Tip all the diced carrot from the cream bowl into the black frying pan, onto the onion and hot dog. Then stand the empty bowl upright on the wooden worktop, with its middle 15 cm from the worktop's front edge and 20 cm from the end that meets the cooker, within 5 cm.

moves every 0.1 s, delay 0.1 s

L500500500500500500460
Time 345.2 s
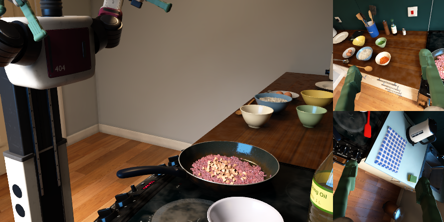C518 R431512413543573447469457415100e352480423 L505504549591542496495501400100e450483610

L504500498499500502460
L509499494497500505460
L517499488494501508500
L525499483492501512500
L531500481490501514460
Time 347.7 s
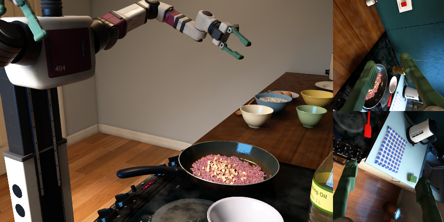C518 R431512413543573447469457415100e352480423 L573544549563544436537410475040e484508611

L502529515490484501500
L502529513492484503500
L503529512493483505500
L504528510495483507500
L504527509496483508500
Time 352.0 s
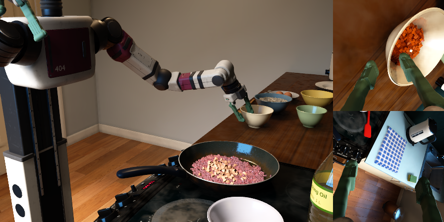C518 R431512413543573447469457415100e352480423 L583610565547588507574456551032e497572573

hold
hold
hold
hold
hold
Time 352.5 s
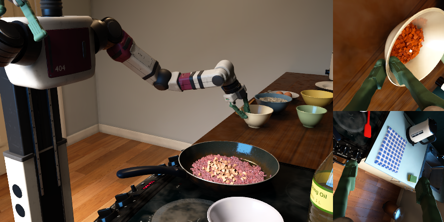C518 R431512413543573447469457415100e352480423 L583609565547588507574456551003e497572573

hold
hold
L500497500
L499493500
L500486500
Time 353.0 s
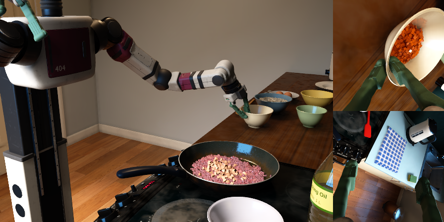C518 R431512413543573447469457415100e352480423 L583609565547588507574456551002e498572574

L500479500
L500472499
L499468499
L499470500
L500478500
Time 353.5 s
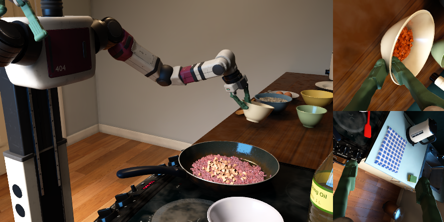C518 R431512413543573447469457415100e352480423 L583598565547588507574457551003e500568576

L500488500
L500495500
hold
hold
L499498500
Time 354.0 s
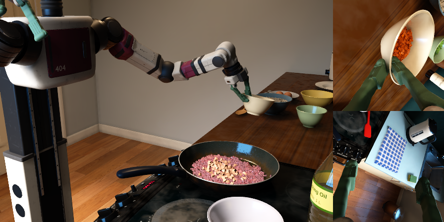C518 R431512413542573447469457415100e352480423 L583592565547588507574457551003e501565578

hold
hold
L499497500
hold
hold
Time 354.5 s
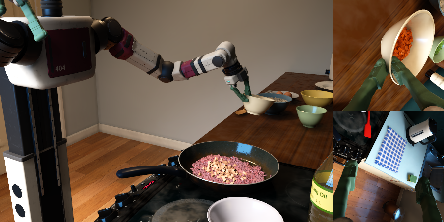C518 R431512413543573447469457415100e352480423 L583592565547588507574456551003e501565578

hold
L498497490
L498495479500499499500
L497493465500499498500
L496491455500499498500
